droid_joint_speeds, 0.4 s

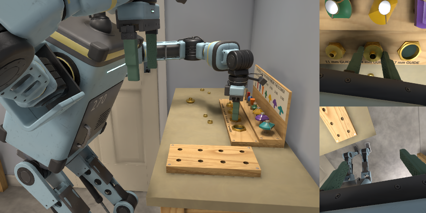R joints 152 59 -80 119 -54 114 -111, 348 -275 301, 1 -1 -100, 0 -100 1, 110. L joints 118 34 -92 90 90 -88 51, 555 173 38, 0 0 -100, -10 -100 0, 38. Torso joints 387. Base. Camera 509 -751 396, -25 91 -33, 97 25 -4

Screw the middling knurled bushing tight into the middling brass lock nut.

[0.00, 0.00, 0.00, 0.00, 0.00, 0.00, 0.00, 0.00, -0.02, -0.01, 0.02, -0.01, -0.01, -0.02, -2.09, 0.71, 0.000, 0.000, 0.000, 0.000]
